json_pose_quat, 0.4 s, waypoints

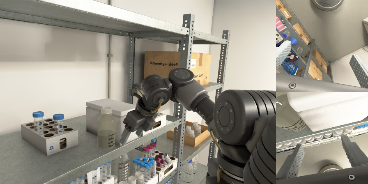R 437 -435 45, 28 -41 -87, -73 -68 9, 70. L 316 -18 44, 0 0 -100, 0 100 0, 110. Camera 494 218 326, -11 -98 -18, -99 10 4
{"right": {"position": [0.437, -0.435, 0.045], "rotation": [0.140, 0.890, -0.375, 0.218], "gripper": 0.070}, "left": {"position": [0.316, -0.018, 0.044], "rotation": [0.000, 0.000, 1.000, 0.000], "gripper": 0.110}}

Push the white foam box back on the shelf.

{"right": {"position": [0.402, -0.466, 0.058], "rotation": [0.112, 0.884, -0.358, 0.279]}}
